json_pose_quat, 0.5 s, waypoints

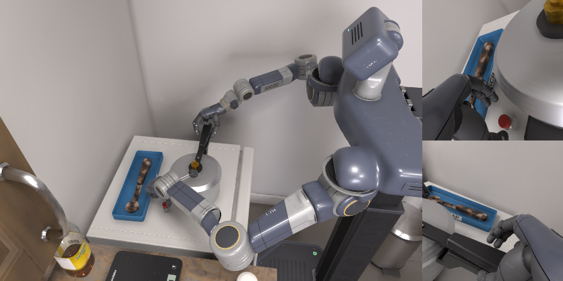R 506 -237 1005, 16 36 -92, 99 1 17, 44, tips 15 17 124, 24 76 125, 7 76 125, -10 40 66, -22 39 60. L 615 48 919, 0 0 -100, -66 75 0, 48, tips 15 -15 125, 24 -78 126, 6 -78 125, -10 -40 66, -21 -39 59. Base. Camera 312 736 1894, 13 -72 -68, -99 -15 -2
{"right": {"position": [0.506, -0.237, 1.005], "rotation": [0.070, -0.679, -0.706, -0.188], "gripper": 0.044, "thumb": [0.015, 0.017, 0.124], "index": [0.024, 0.076, 0.125], "middle": [0.007, 0.076, 0.125], "ring": [-0.010, 0.040, 0.066], "little": [-0.022, 0.039, 0.060]}, "left": {"position": [0.615, 0.048, 0.919], "rotation": [0.003, -0.352, 0.936, 0.002], "gripper": 0.048, "thumb": [0.015, -0.015, 0.125], "index": [0.024, -0.078, 0.126], "middle": [0.006, -0.078, 0.125], "ring": [-0.010, -0.040, 0.066], "little": [-0.021, -0.039, 0.059]}, "base": [0.000, 0.000, 0.000]}

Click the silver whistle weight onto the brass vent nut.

{"right": {"gripper": 0.045, "middle": [0.006, 0.076, 0.125], "little": [-0.022, 0.039, 0.059]}, "left": {"position": [0.614, 0.051, 0.871], "thumb": [0.015, -0.016, 0.124], "middle": [0.007, -0.079, 0.125]}}
